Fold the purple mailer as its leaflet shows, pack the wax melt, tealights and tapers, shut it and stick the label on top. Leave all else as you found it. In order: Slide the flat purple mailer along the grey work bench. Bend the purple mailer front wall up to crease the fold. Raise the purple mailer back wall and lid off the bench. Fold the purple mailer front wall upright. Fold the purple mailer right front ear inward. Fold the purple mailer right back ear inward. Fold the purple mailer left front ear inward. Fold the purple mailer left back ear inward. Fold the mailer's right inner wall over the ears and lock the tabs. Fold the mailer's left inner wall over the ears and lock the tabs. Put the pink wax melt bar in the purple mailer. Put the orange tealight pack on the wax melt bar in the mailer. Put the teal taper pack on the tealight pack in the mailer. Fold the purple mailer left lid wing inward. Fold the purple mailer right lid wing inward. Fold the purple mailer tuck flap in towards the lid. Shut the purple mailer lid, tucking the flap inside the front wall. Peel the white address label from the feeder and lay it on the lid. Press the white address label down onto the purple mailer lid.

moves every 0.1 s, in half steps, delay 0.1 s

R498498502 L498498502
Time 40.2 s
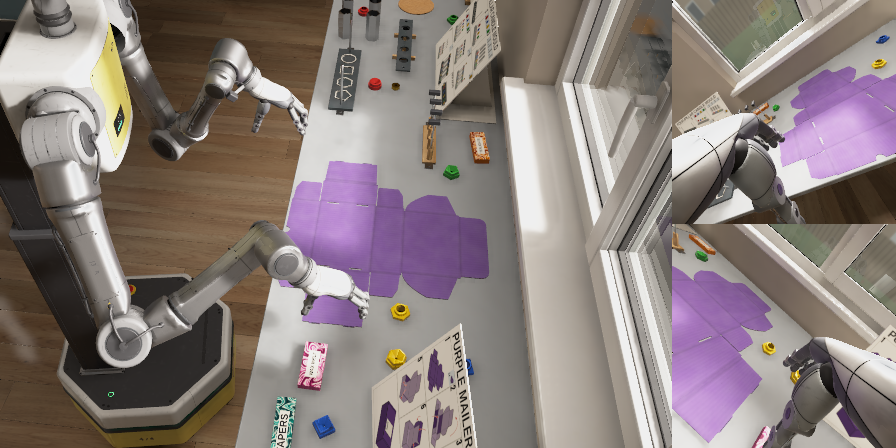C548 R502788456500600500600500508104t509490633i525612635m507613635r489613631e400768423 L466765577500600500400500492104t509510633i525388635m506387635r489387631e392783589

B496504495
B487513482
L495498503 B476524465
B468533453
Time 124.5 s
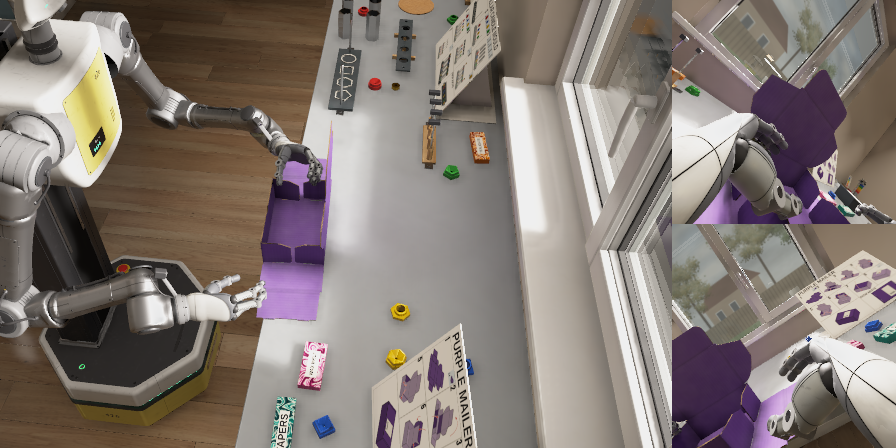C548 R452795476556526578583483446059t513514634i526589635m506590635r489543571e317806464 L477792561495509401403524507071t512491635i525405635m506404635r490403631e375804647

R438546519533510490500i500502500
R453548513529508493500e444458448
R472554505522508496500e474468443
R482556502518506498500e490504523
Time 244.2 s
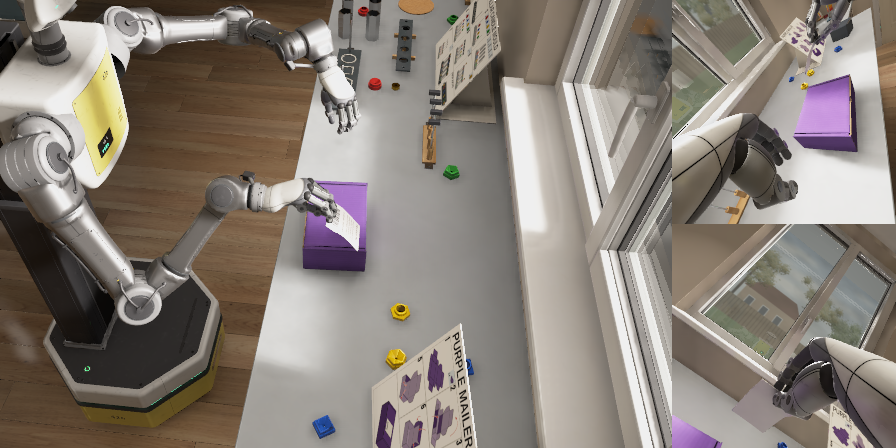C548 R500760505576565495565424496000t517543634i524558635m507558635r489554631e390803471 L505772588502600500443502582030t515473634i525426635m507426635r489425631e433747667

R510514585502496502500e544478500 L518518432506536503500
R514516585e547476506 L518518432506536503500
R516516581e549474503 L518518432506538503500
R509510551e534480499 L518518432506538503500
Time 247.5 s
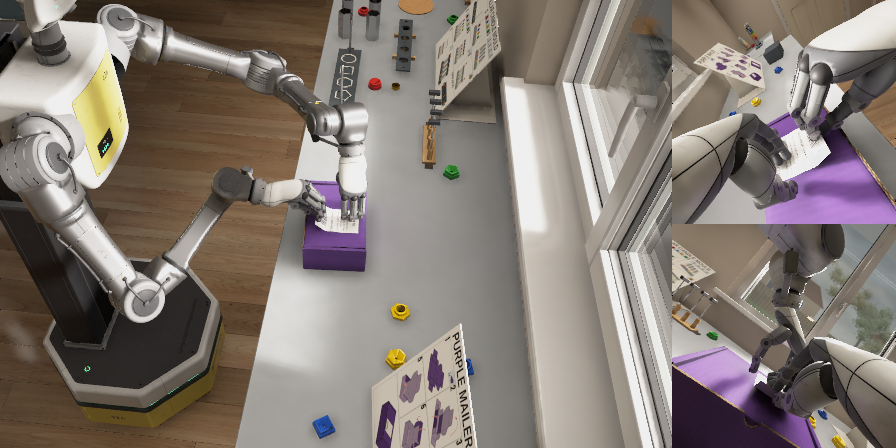C548 R492789528562579497579438497000t517542634i525558635m507557635r489554631e388804472 L510792534499600508486492599030t515473634i525427635m507426635r489425631e454751620

Rt500499500i500502500r500501500 Li500499501
Ri500502500m500502500r500502500
Rt500498500i500502500m500502500r500502500
Rt499497500i500504500m500504500r500504500
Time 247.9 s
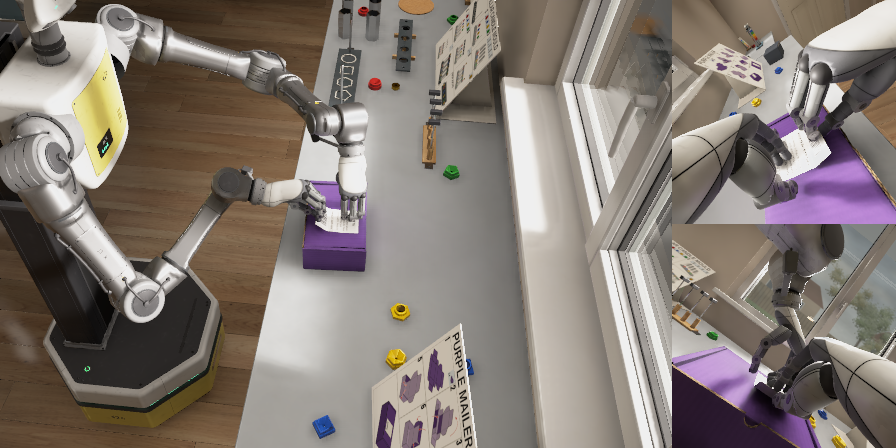C548 R492789528562579497579438497001t517542634i525559635m507559636r489555631e388804472 L510792534499600508486492599030t515473634i525427635m507426635r489425631e454751620

Rt499493500i500507501m500507500r500509500 Li501498501
Rt499491500m500507500r500509500
Rt499492499i500503500r500508500 L498506502
Rt499495499
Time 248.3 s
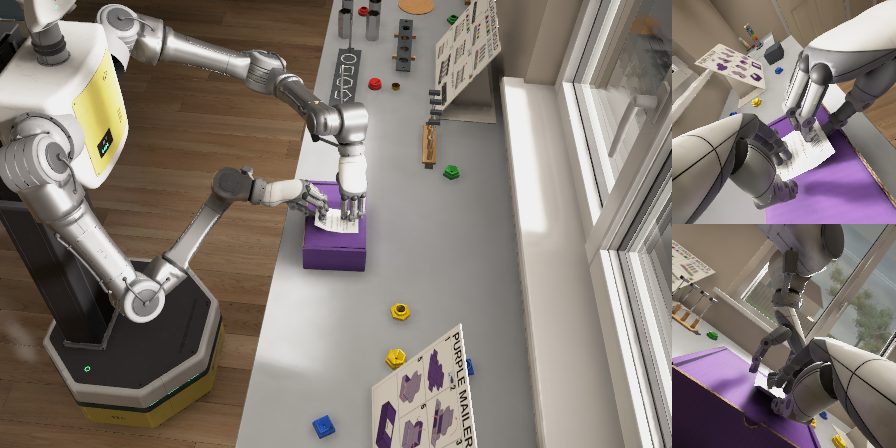C548 R492789528562579497579438497017t516534634i525566636m507567635r489565631e388804472 L511792534499600508486492599030t515473634i525428635m507426635r489425631e454751620

hold
Ri500501500 Li500497500
Li500496500
Rt500499501 Li499496501
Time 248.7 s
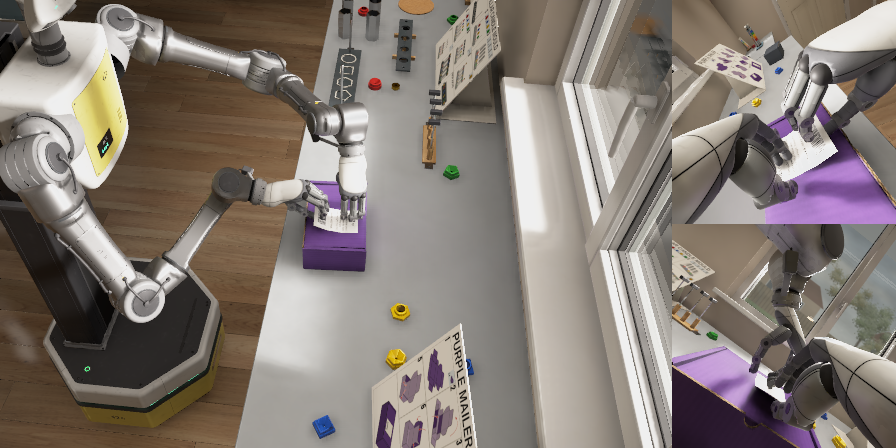C548 R492789528562579497579438497019t516532633i525567635m507567636r489567631e388804472 L511792534499600508486492599030t515473634i525428635m507426635r489425631e454751620

Rt500500501
hold
Rt500502500 Li500496501
Rt500503500 Lm500501501
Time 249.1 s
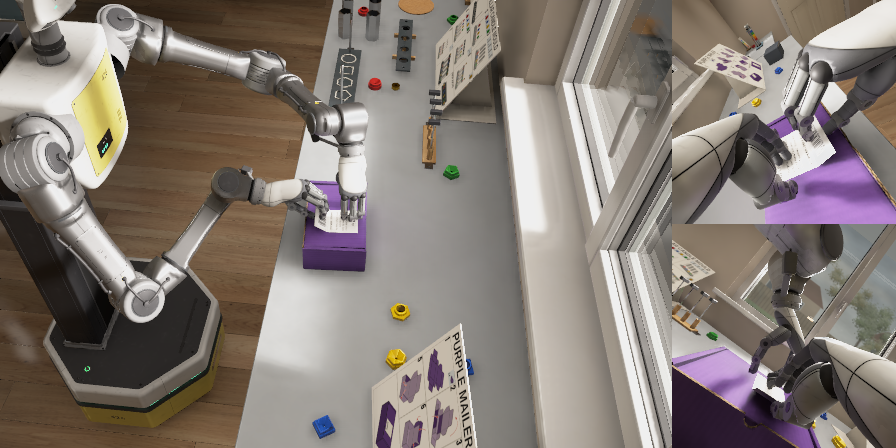C548 R492789528562579497579438497019t515532634i525567635m507567636r489567631e388804472 L510792534499600508486492599030t515473634i524427635m507426635r489425631e454751620

hold
R492500499
R482498500
R468496501 Li501496501
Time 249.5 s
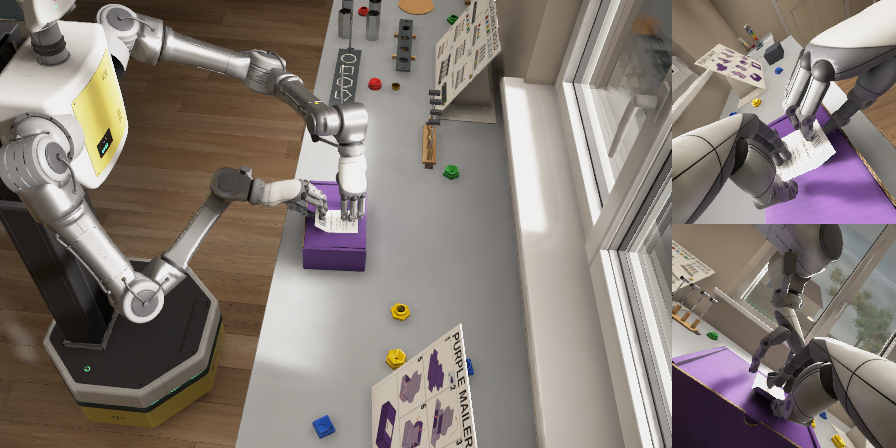C548 R490789527562579497579438497016t516534634i525567635m507567636r489567631e387805472 L510792534499600508486492599030t515473634i524427636m507427635r489425631e454751620

R456492498e477506492 L496506502
R438480480e468506477 L486504503
R425468453500500502500t500498500i500501500m499501500r500502500e458504460 L472504503m500499500
R435458430500498504500t499495500i500505500m499505500r500505500e466496441 L462504504
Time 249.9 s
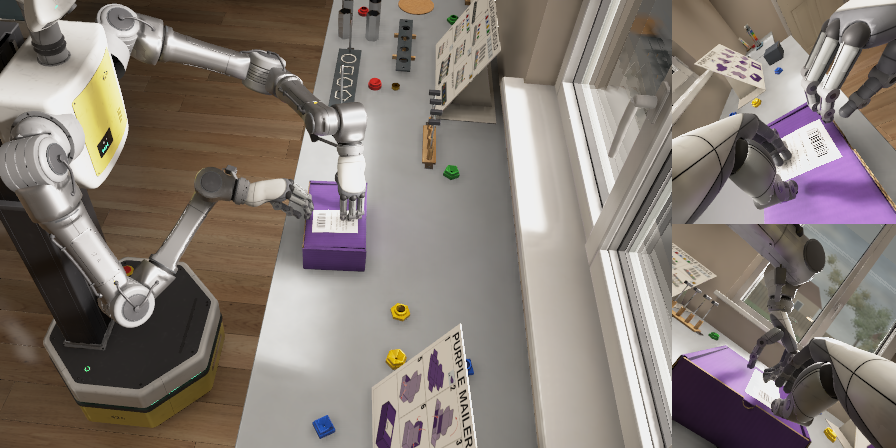C548 R481786525562579497579438497016t516534634i525567635m507567636r489567631e382806470 L509792534499600508486492599030t515473634i525426636m506427636r489425631e453751621

R459458411499494508500t499492500i500508500m500508500r500508500e484482421 L454504502i501497500
R491462402496488517500t498490500i500510500m500510500r500510500e513460402 L452504503
R513466404494480525500t498489500i500511500m500511500r500511500e536440390 L452504503
R525466409495478529500t498489500i500511500m500511500r500511500e545422387 L454504504i500499500
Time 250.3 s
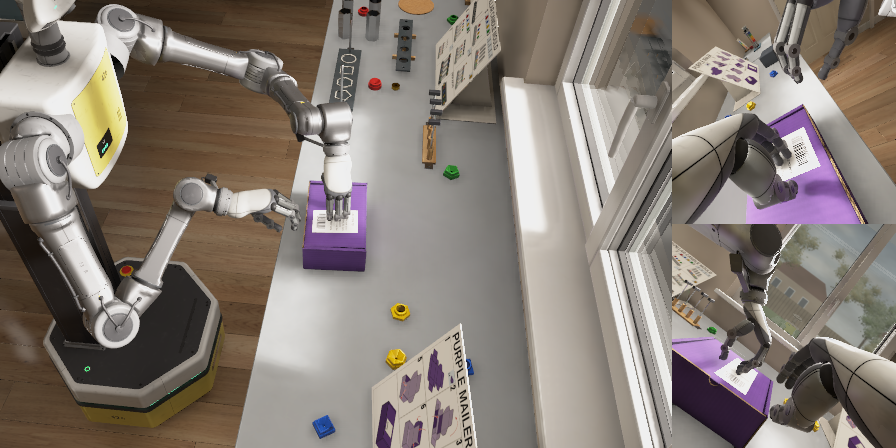C548 R475778504553585501585447506039t514523635i525578635m506579636r489579631e380799448 L499793534499600508486492599032t515473634i525424636m507426635r489425631e451755626

R528468413495478531500t498489500i500511500m500511500r500511500e544412389 L459498508498500500500t500502500i500497500m500497500r500497500
R528468413493476531500t498489499i500511500m500511500r500511500e536404394 L470468525492496499500t499506500i500493500m500493500r500494500
R528470415493476531500t499492499i500508500m500508500r500508500e529400403 L484436546484488498500t499509501i500492500m500490500r500491500
R528468417495476529500 L497434575484478498500t498511500i500492500m500490500r500490500
